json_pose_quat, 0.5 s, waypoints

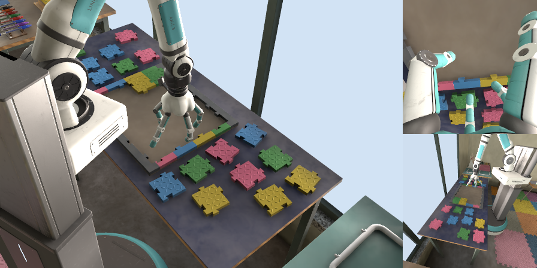R 413 -116 66, 2 1 -100, 17 -99 -1, 98, tips 0 -57 147, 113 -36 129, 33 46 146, -33 46 146, -112 -36 130. Base. Camera -363 -617 938, 63 34 -70, 50 -86 3
{"arm": {"position": [0.413, -0.116, 0.066], "rotation": [0.005, -0.996, -0.085, -0.011], "gripper": 0.098, "thumb": [0.000, -0.057, 0.147], "index": [0.113, -0.036, 0.129], "middle": [0.033, 0.046, 0.146], "ring": [-0.033, 0.046, 0.146], "little": [-0.112, -0.036, 0.130]}, "base": [0.000, 0.000, 0.000]}

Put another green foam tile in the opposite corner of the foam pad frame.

{"arm": {"position": [0.337, -0.236, 0.046], "rotation": [-0.006, -0.990, 0.142, 0.002], "thumb": [0.000, -0.057, 0.146], "index": [0.112, -0.036, 0.130], "middle": [0.034, 0.046, 0.146], "ring": [-0.034, 0.046, 0.146], "little": [-0.112, -0.037, 0.130]}}
